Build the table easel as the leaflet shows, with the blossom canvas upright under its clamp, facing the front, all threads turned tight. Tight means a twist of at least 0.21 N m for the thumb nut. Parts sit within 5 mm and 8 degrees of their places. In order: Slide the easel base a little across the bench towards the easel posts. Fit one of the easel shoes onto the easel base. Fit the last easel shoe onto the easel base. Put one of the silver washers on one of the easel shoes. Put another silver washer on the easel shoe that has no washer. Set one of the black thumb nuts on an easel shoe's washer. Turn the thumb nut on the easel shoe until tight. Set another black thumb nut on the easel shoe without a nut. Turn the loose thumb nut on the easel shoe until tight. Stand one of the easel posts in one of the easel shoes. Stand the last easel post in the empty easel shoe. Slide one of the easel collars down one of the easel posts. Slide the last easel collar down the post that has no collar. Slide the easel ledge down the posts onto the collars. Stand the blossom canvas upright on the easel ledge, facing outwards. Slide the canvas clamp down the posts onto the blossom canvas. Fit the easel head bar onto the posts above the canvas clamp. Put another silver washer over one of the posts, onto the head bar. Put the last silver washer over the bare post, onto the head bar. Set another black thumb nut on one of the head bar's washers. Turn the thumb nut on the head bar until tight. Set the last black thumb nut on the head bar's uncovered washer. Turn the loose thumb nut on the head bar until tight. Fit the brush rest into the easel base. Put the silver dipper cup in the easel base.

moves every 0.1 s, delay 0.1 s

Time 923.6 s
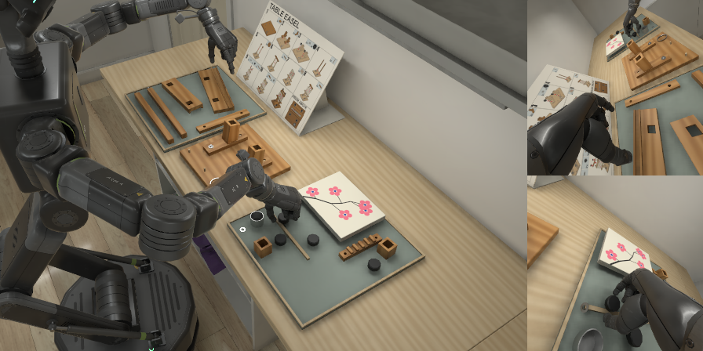C544 R507747464500600499596500528021t515522624i515572625m506544574r490540566l479539560e449670392 L459719607500600500428500569056t515502624i515405625m506456574r490460566l478461560e369684623

Ri500499500
Rt500503499i501494499l500500499
Rt500510498i501489497m500500497r500500498l500500498
Rt501514497i502485496r500500497l500500497
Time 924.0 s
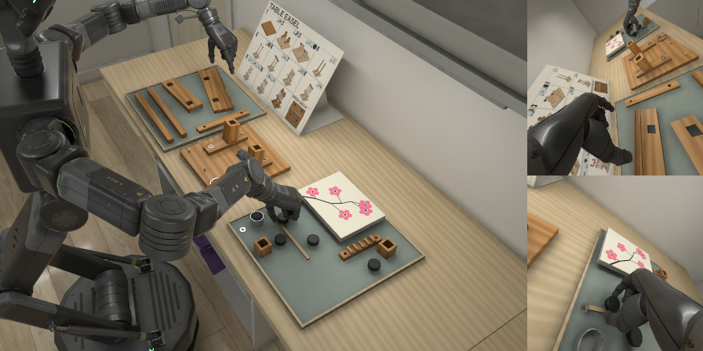C544 R507747464500600499596500528016t515525624i515567626m506544574r490540566l479539559e449670392 L459719607500600500428500569056t515502624i515405625m506456574r490460566l478461560e369684623

Rm500500497r500500497
Rt502515496m500500497r500500497l501500497
Rm500500497r500500497
Rm500500497r500500497l500500498
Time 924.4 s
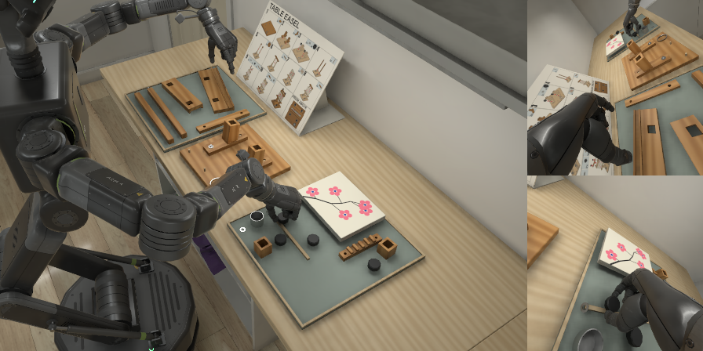C544 R507747464500600499596500528015t515525624i516566625m507544570r490540562l479539556e449670392 L459719607500600500428500569056t515502624i515405625m506456574r490460566l478461560e369684623

Rm500500497r500500497l500500498
hold
R499497500m500500497r500501498l500501498
R499489500
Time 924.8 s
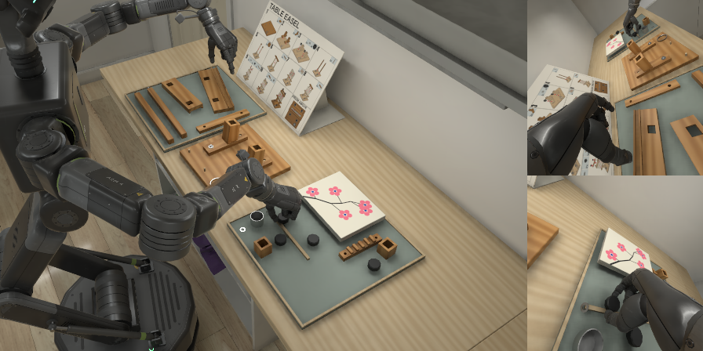C544 R507747464500600499596500528015t515526624i516567625m507544566r491540559l479539553e449670392 L459719607500600500428500569056t515502624i515405625m506456574r490460566l478461560e369684623

R498480500
R494478501500499500500m500501498r499501499l500501499
R487481504500497500500e497489496
R476485509500494500500
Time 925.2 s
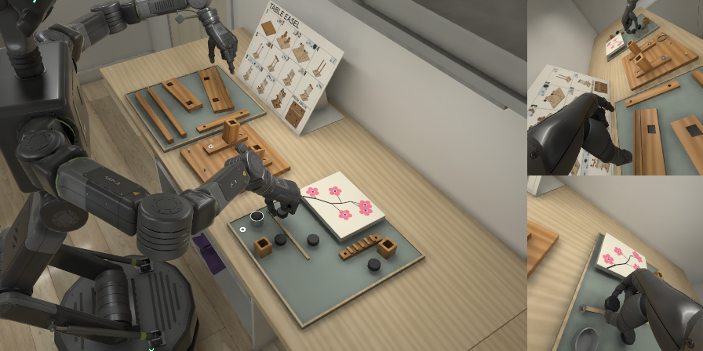C544 R506741465500600499596500528015t515526624i516567625m507544563r490541557l478541552e449668390 L459719607500600500428500569056t515502624i515405625m506456574r490460566l478461560e369684623

R466486515500492500500r500501499l500501499
R456488523500488500500
R450489530500484500500
R448491535500480500500e505495507
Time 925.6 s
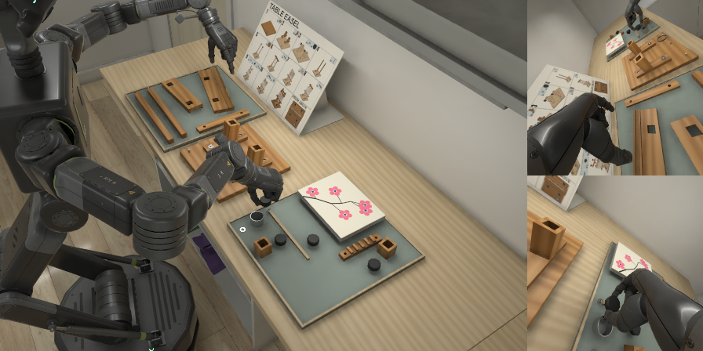C544 R493736472500600499592500540015t515526624i516567625m507545563r490542556l478542551e447665389 L459719607500600500428500569056t515502624i515405625m506456574r490460566l478461560e369684623

R449492538500477500500e509493515
R452493542500474500500e512493519
R456495544500473501500e515494525
R460495548501472501500e517494532
